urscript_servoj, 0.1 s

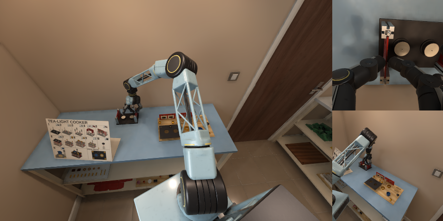R joints 24 57 43 85 -41 52 -39, 836 45 983, 3 7 -100, 37 92 7, 4, tips 0 -16 175, 30 95 177, 0 12 178, -30 97 176. Torso joints 604. Base. Camera 13 165 1759, 63 -33 -70, -46 -89 0
servoj([0.4271, 0.9928, 0.7561, 1.4823, -0.7171, 0.9148, -0.6744])
rq_move(248)
set_thumb([0.000, -0.016, 0.175])
set_index([0.030, 0.095, 0.177])
set_middle([0.000, 0.012, 0.178])
set_ring([-0.030, 0.097, 0.176])
set_torso([0.604])
set_base([0.000, 0.000, 0.0000])

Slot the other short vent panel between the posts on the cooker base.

servoj([0.4327, 0.9692, 0.7687, 1.4758, -0.6965, 0.9438, -0.6863])
rq_move(225)
set_thumb([0.000, -0.022, 0.176])
set_index([0.030, 0.115, 0.165])
set_middle([0.000, 0.019, 0.178])
set_ring([-0.030, 0.114, 0.165])
set_base([0.000, 0.000, -0.0002])
